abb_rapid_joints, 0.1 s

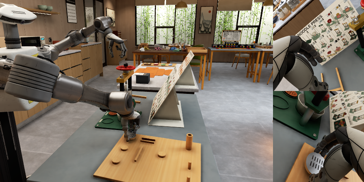R joints 78 75 -97 121 80 -25 5, 583 -216 31, 1 2 -100, 49 87 2, 49, tips 13 17 134, 26 82 136, 7 83 136, -11 43 65. L joints 76 89 -46 106 -83 74 -160, 553 303 333, 0 0 -100, -94 34 0, 49, tips 13 -18 134, 25 -83 136, 7 -84 135, -11 -43 71. Torso joints 595. Base. Camera 508 -1041 492, 12 95 -29, 99 -13 -1
T_ROB_R: MoveAbsJ [78.2,74.7,-96.9,121.2,79.6,-25.3,5.2], vmax, fine, tool0;
T_ROB_R: g_MoveTo 49.3;
T_ROB_R: Set_thumb [13.0,16.6,134.1];
T_ROB_R: Set_index [26.0,81.7,135.8];
T_ROB_R: Set_middle [7.2,82.5,135.5];
T_ROB_R: Set_ring [-10.8,43.4,65.1];
T_ROB_L: MoveAbsJ [75.6,89.1,-46.4,105.8,-83.4,74.5,-160.5], vmax, fine, tool0;
T_ROB_L: g_MoveTo 48.7;
T_ROB_L: Set_thumb [13.3,-18.4,134.3];
T_ROB_L: Set_index [25.3,-82.8,135.8];
T_ROB_L: Set_middle [6.7,-83.6,135.4];
T_ROB_L: Set_ring [-10.7,-43.4,70.9];
Set_torso [595.2];
Set_base [0.0,0.0,0.0];

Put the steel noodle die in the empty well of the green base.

T_ROB_R: MoveAbsJ [78.4,74.9,-96.9,121.3,80.0,-25.4,4.9], vmax, fine, tool0;
T_ROB_R: g_MoveTo 34.5;
T_ROB_R: Set_thumb [13.1,29.0,132.8];
T_ROB_R: Set_index [25.4,75.5,135.1];
T_ROB_R: Set_middle [7.1,76.1,134.2];
T_ROB_R: Set_ring [-10.8,44.4,63.0];
T_ROB_L: g_MoveTo 48.4;
T_ROB_L: Set_thumb [13.1,-17.8,134.3];
T_ROB_L: Set_index [25.3,-82.7,135.8];
T_ROB_L: Set_middle [6.7,-83.7,135.6];
T_ROB_L: Set_ring [-10.8,-43.9,70.4];
Set_base [0.0,-0.1,0.0];
